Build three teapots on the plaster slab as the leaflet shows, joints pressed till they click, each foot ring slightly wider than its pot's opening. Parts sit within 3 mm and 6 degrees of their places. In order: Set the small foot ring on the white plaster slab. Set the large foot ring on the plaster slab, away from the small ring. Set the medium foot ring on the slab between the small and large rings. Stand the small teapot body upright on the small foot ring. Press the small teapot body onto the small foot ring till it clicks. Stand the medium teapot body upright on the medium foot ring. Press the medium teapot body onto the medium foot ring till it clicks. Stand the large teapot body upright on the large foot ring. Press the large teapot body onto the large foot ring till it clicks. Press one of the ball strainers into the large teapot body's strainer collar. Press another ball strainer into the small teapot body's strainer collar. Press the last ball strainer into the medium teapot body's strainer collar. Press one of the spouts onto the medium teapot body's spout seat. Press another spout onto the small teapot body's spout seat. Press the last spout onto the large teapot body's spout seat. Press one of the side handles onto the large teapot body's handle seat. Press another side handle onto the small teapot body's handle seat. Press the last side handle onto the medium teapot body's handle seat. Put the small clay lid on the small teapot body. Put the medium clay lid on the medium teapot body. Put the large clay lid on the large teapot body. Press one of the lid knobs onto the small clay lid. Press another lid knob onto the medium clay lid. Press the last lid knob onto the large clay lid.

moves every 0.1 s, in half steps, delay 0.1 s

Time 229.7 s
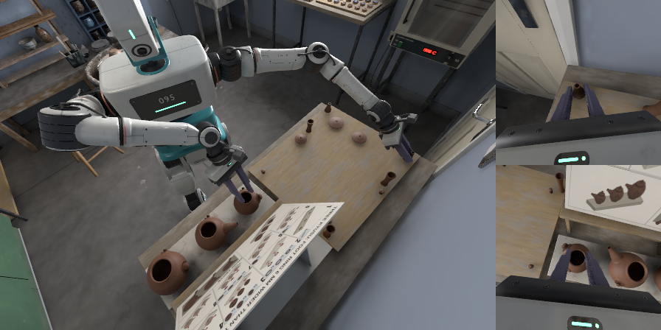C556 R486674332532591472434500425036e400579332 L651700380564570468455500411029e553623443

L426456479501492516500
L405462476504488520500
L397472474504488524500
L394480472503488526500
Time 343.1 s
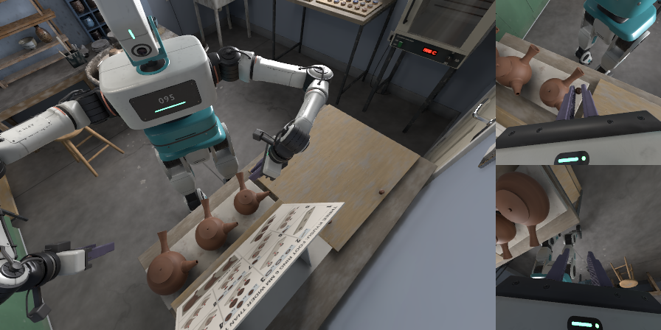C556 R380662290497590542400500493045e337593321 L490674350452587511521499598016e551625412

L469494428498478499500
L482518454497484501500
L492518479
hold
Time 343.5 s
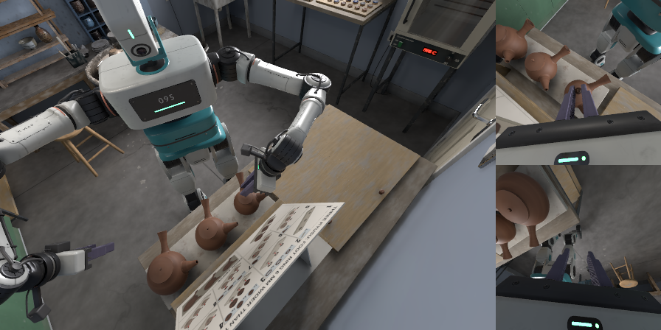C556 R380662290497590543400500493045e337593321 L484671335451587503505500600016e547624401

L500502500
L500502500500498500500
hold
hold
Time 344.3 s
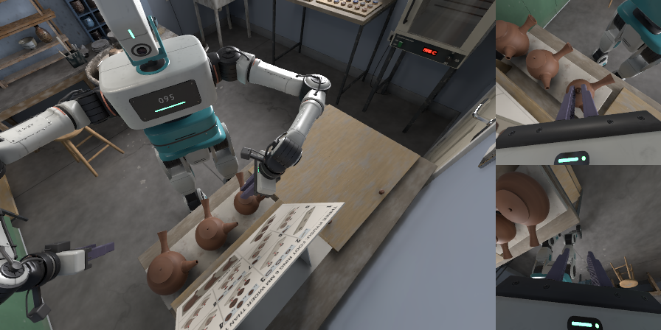C556 R380662290498590543400501493045e337593321 L484673334451587502504500600016e547625401

L500512500
L500510500
L500506500
hold
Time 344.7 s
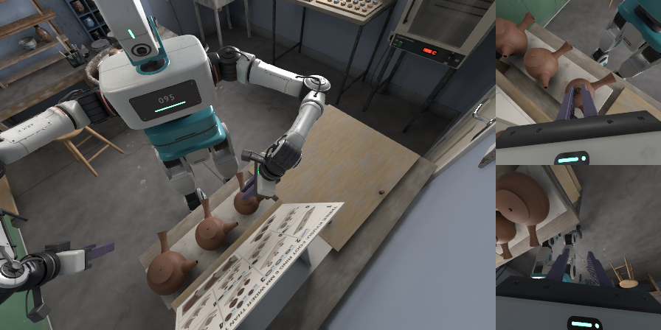C556 R380662290498590543400501493045e337593321 L484675334451587502504500600016e547626401

L500506500501500498500
hold
hold
L502516501
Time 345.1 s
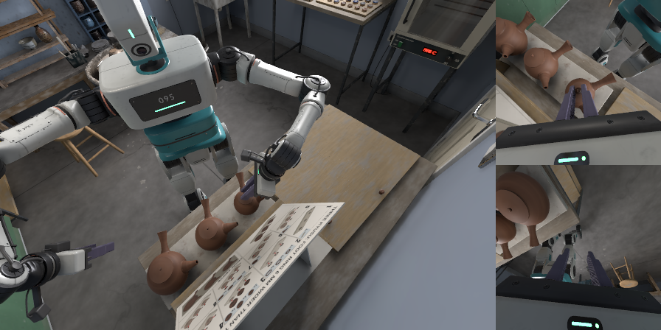C556 R380662290498590542400501493045e337593321 L483675334451587502503500600016e546626401

L502526501
L501536503
L501544503
hold
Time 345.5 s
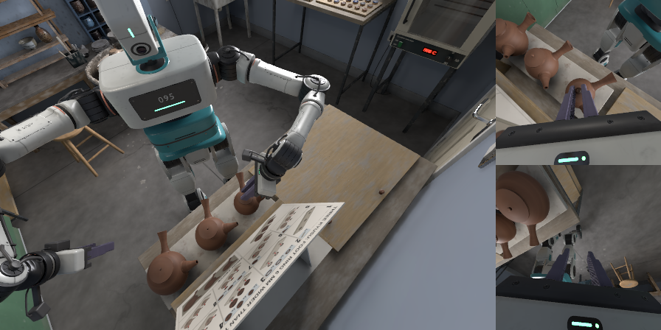C556 R380662291498591542400501493045e337593321 L484676334450587501503501600016e547626401

hold
L501532503
L501522503
L501512503
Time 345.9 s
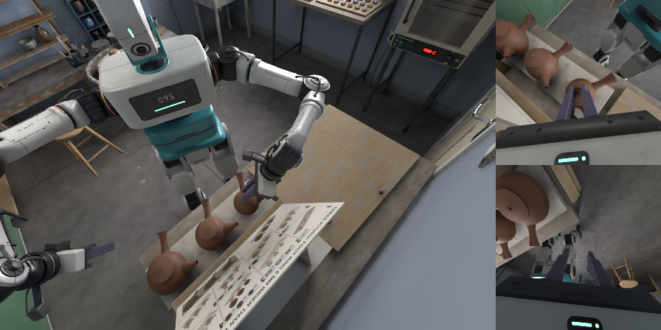C556 R380662291498591542400501493045e337593321 L483676334450587501504501600016e547626402

L501506503
hold
L501504503
hold
hold
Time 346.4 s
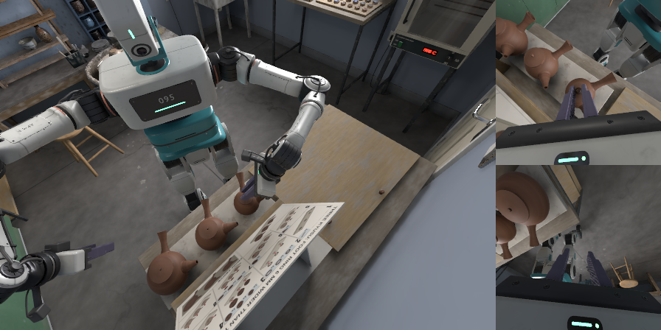C556 R380662290498590543400501493045e337593321 L483676334451587501503501600016e547626401

L500502500
L500500500500502500511
hold
hold
hold
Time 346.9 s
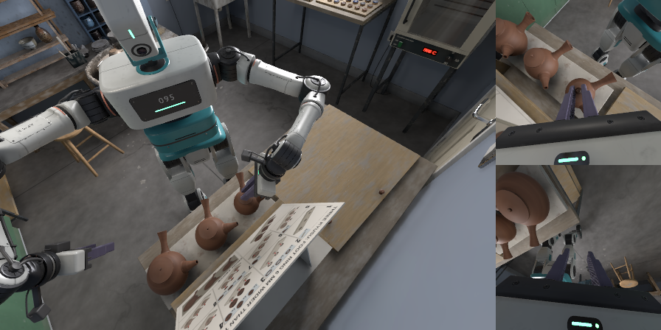C556 R380662290498590543400501493045e337593321 L483676334451587502504501600016e546626401

hold
hold
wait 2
L500498500
L502492501500498500500
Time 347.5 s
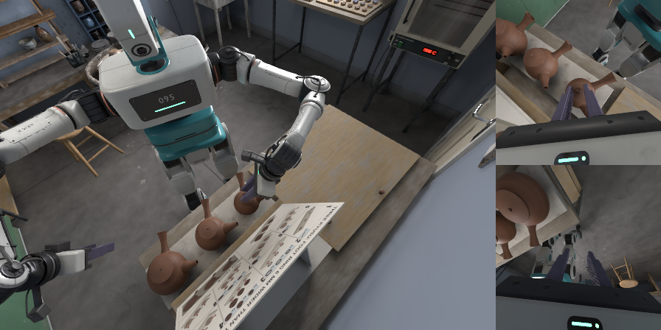C556 R380662290498590543400501493045e337593321 L484676334451587502504500600027e546626401

L503484499
L505474498
L510464502500500500506
L524444520501496498500
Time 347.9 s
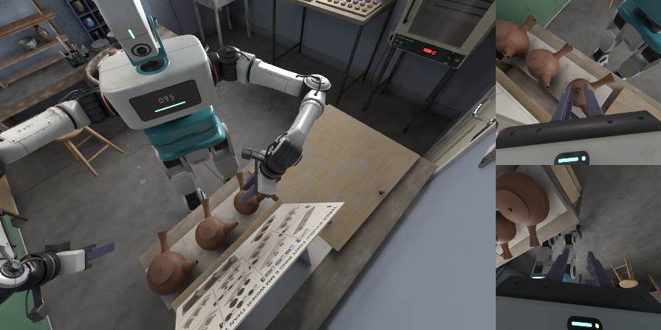C556 R380662290498590543400501493045e337593321 L484672334451587501503501600027e547625401

L540432541500494496500
L561448559501492494500
L578476565502490492500
L592502549503488493500
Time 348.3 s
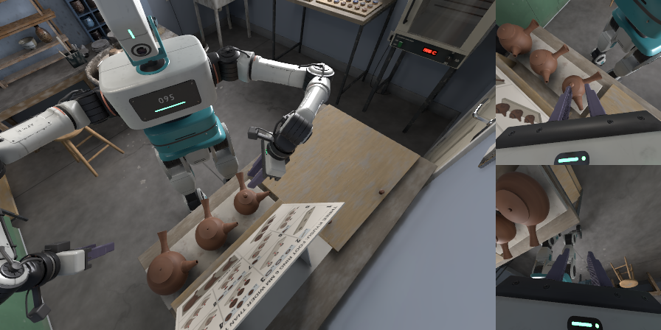C556 R380662290498590543400501493045e337593321 L493660342454589499499501600033e551620410

L601518525503488493500e512492554
L605530496503490493500
L605532474502490492500
L599538458502488492500
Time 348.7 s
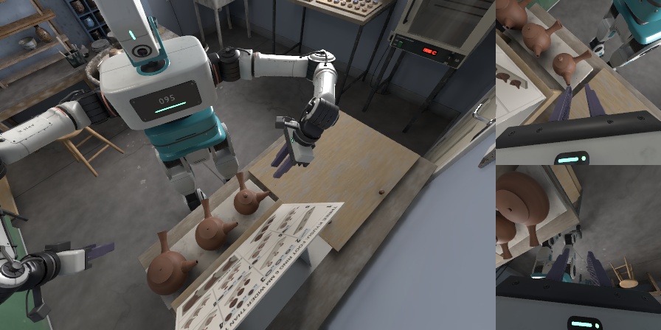C556 R380662290498590543400501493045e337593321 L514663348459591496490500600033e554618422

L594540449502488490500
L590542440501490489500
L585542436501490489500
L582546432501488489500
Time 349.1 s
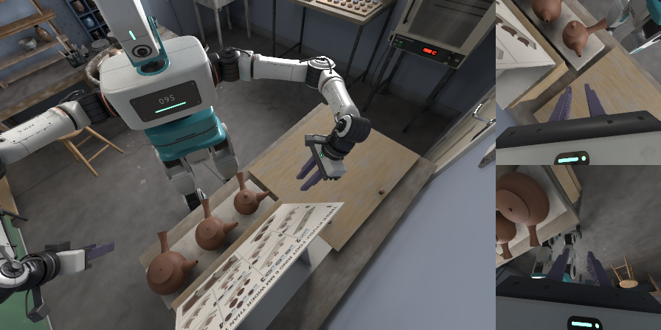C556 R380662290498591542400501493045e337593321 L535671338464593495482499598033e552620415

L579552431501488489500
L572560432501488489500
L563564437500488491500
L545562455500492491500
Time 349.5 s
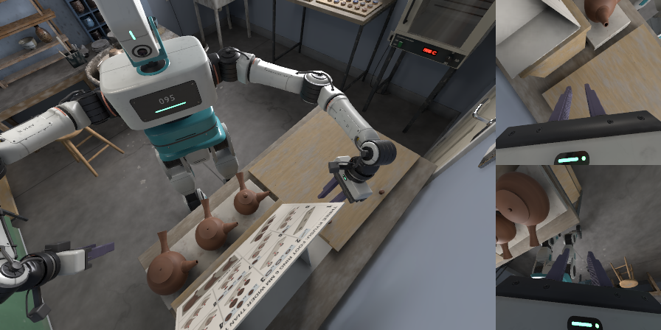C556 R380662290497591542400500493045e337593321 L552682324470595493473499596033e546622399

L523554473500494491500
L510534487
L503512495499498497500
hold
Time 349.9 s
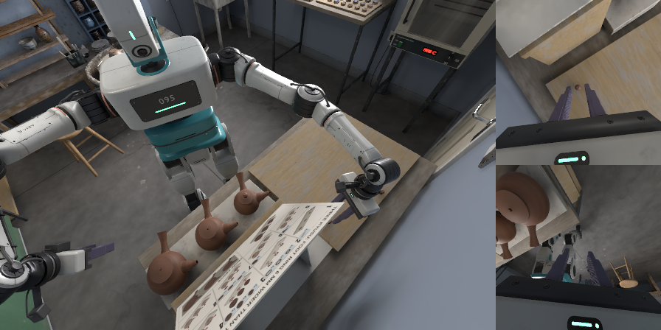C556 R380662290497591542400500493045e337593321 L559692318475596492469499595033e540625389

hold
L499520497
L498538495
L495542496
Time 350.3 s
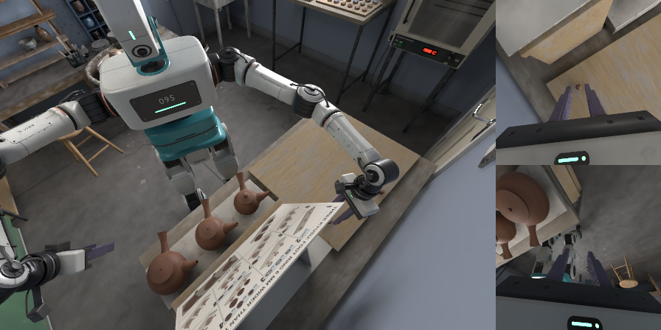C556 R380662290498590543400501493045e337593321 L559694317475597492468500595033e539625389

L495534496
L496528498
L498520499
hold
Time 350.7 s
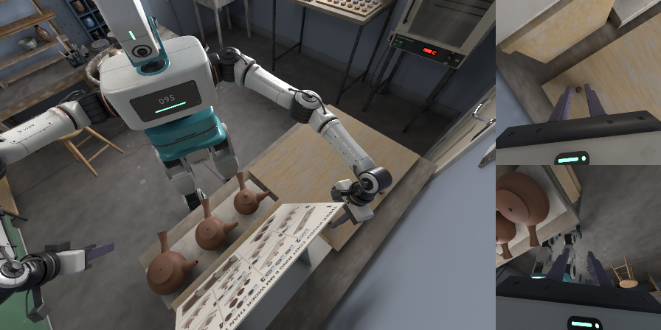C556 R380662290498590543400500493045e337593321 L558702317475597492468500595033e538629387

hold
L500500500500500500467
hold
hold
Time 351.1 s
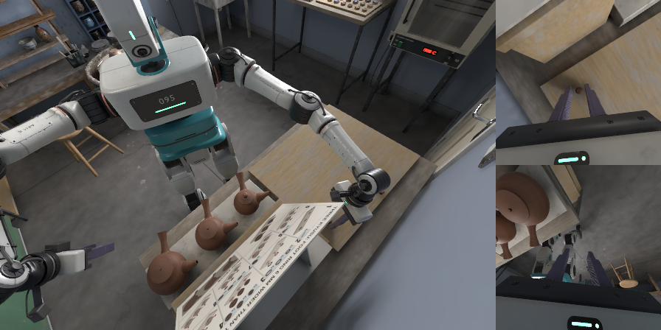C556 R380662290498590543400501493045e337593321 L558703317475597492468500595033e537629387

hold
hold
hold
L498494499
L498486499
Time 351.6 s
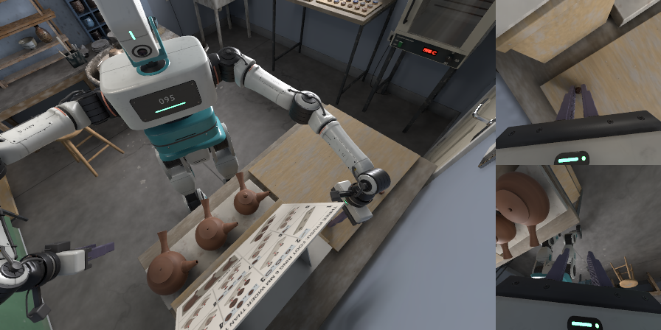C556 R380662290498590543400501493045e337593321 L558703317475597492468500595016e537629387

L500478500
L500466500
L495436502
L489406506500498500500
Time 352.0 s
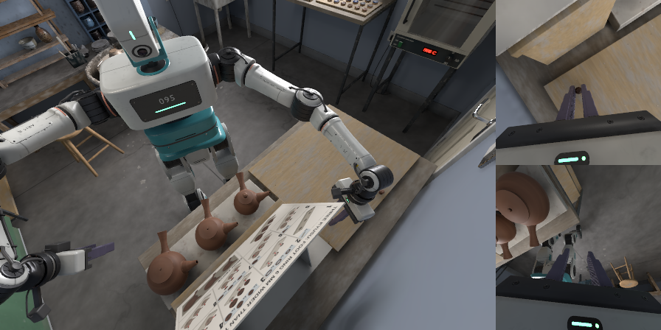C556 R380662290498590543400500493045e337593321 L558697316475597492468500595016e539627388

L475394511
L462396515499498502500
L451402519501496503500
L442408521501496503500e516466532
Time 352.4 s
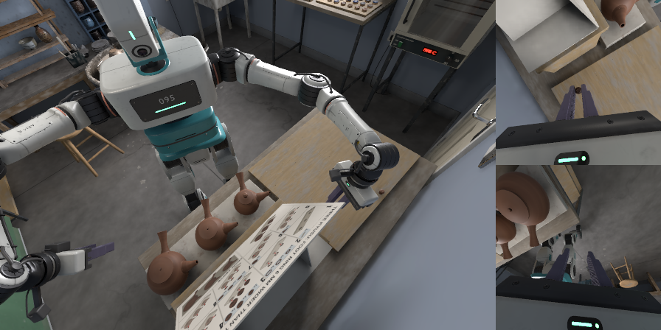C556 R380662290498590543400501493045e337593321 L553677318476597491467501594016e544619395

L432416523e514470531
L426422525501498503500e511470527
L420428525501496503500e507476514
L415432522
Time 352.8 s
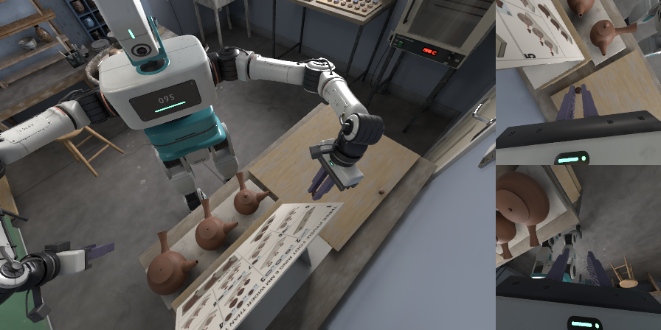C556 R380662290498590543400501493045e337593321 L539658323476597490464501593016e548612402

L409440519502498501500
L405444515
L400452511501498503500
L397456503499496502500
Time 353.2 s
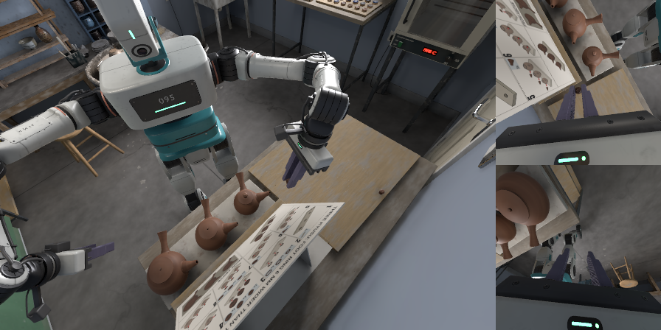C556 R380662290498590543400500493045e337593321 L519644328476597490462500593016e547608403

L396464496
L393472488502498501500
L393482479501496503500
L395492471
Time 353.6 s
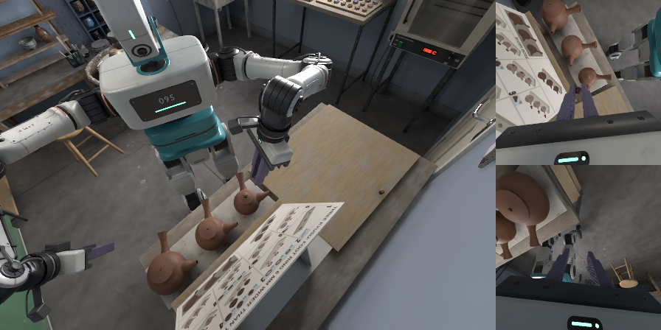C556 R380662290497590543400500493045e337593321 L493636326476597490460500592016e543604394

L398504463499498502500e452482442
L402518454500496500500
L408534451
L415550450497498501500
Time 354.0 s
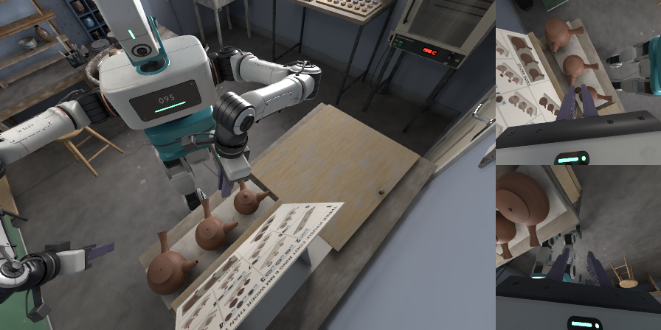C556 R380662290497591542400500493045e337593321 L471638318477597490457499590016e532600381

L430566452497496501500
L442580458
L458594467497496501500
L472600476
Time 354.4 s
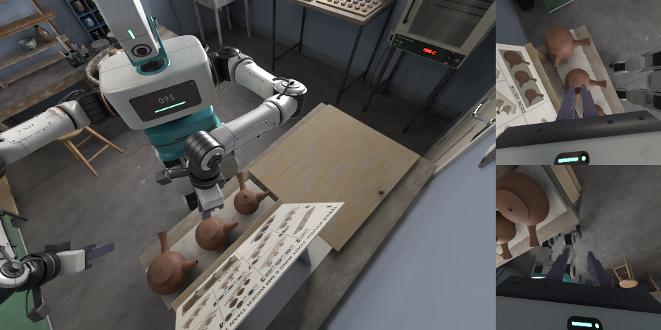C556 R380662290497591542400500493045e337593321 L456653308477597489456500590016e521605371

L486586487499498502500
L495562496
L501532498
hold
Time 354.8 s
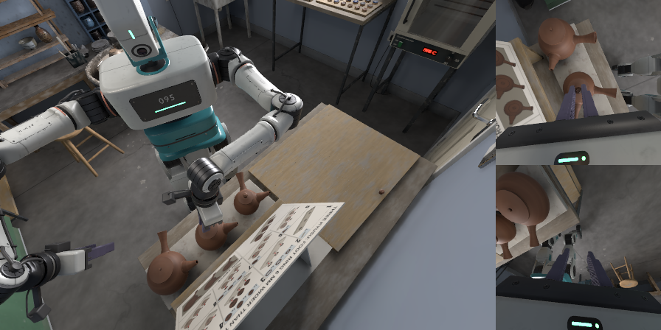C556 R380662290497590542400500493045e337593321 L453670305476596488454500589016e519614369

L500500500
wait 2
L502506501
L502510501
L502514501
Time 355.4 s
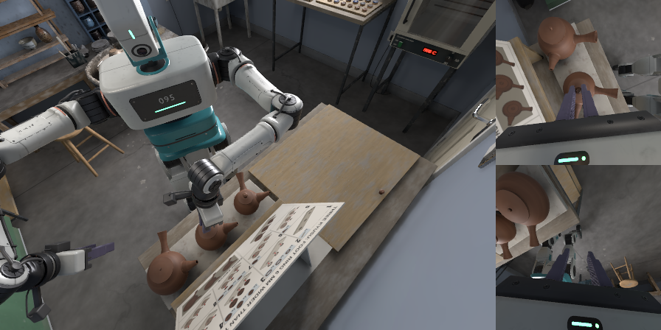C556 R380662290498590543400501493045e337593321 L454670305476596488454500589016e519615369

L500512500
L500512500
L500510500
L500506500
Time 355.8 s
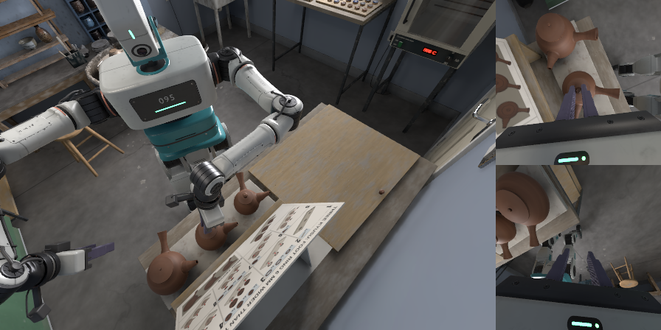C556 R380662290498590543400501493045e337593321 L454673305476596488454500589016e520616369

hold
hold
L500516500
L500528500
L499536502
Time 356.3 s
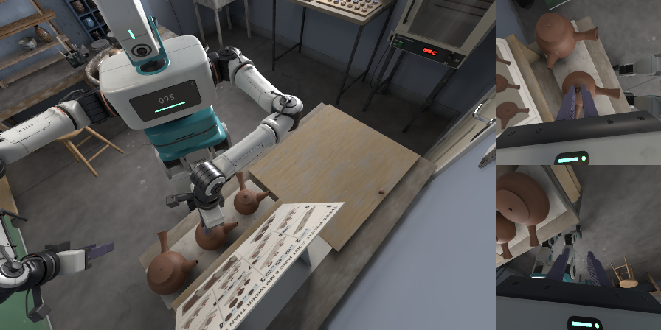C556 R380662290498590542400501493045e337593321 L454673305476596488454500589016e520617369

L501544503
L501546503
L501544503
L501534503
